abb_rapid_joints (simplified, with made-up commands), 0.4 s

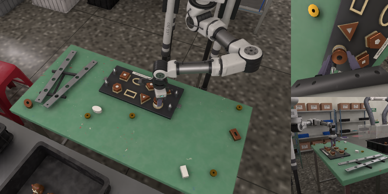R joints -41 98 96 126 -93 -81 -14, 601 -141 61, 0 0 -100, -95 -32 0, 45. Torso joints 616. Base. Camera 1272 -88 1023, -57 -10 -81, -18 98 0
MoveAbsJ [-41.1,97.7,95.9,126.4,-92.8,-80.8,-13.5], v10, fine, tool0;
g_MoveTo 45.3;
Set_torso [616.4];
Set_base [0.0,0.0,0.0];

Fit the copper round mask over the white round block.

MoveAbsJ [-41.0,97.1,97.0,126.3,-91.7,-80.4,-13.6], v20, fine, tool0;
g_MoveTo 35.5;
Set_base [-0.2,0.1,0.0];
